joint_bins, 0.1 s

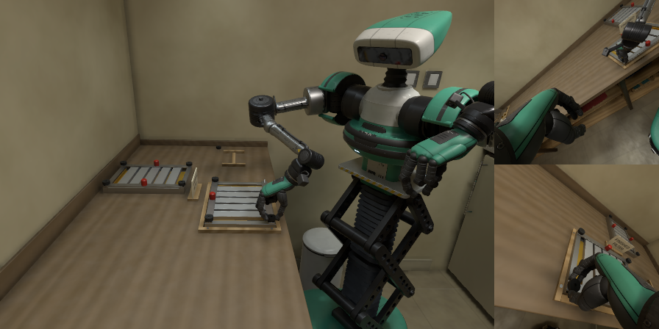R joints 85 27 -102 113 49 -102 131, 424 -61 49, 0 2 -100, 74 -67 -1, 19, tips 14 29 124, 24 63 125, 6 64 125, -10 43 56, -22 42 51. L joints 70 115 -46 136 114 -62 -2, 327 310 285, -1 0 -100, -88 48 1, 16, tips 15 -31 125, 23 -61 126, 7 -62 126, -10 -40 66, -21 -39 59. Torso joints 302. Base. Camera 944 625 573, -49 -79 -38, -86 52 3

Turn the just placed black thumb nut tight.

129 127 128 127 131 127 130 12 128 128 128 128 128 128 128 128 128 128 128 128 128 128 128 128 128 128 128 128 128 128 42 128 128 128 128 128 128 128 128 128 128 128 128 128 128 128 128 128 128 128
